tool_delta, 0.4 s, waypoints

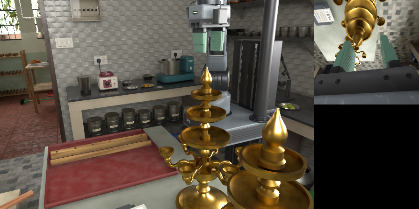R 135 58 665, 0 100 0, 85 0 53, 49. Base. Camera 528, -1 31 95, 100 3 0

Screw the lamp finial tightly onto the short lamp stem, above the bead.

R569579500500500500545
